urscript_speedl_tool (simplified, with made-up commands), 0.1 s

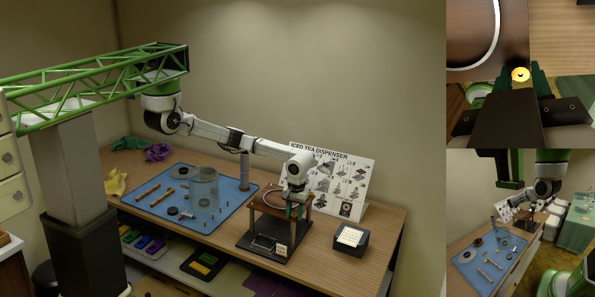R 270 905 1301, 0 100 0, 90 0 -45, 36. Base. Camera 1073, -1 42 91, 100 2 0

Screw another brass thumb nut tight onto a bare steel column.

speedl(in_tool([0.000, 0.000, 0.000, 0.00, 0.00, 0.00]), a=5)
rq_move(158)
set_base([0.000, 0.000, 0.00])
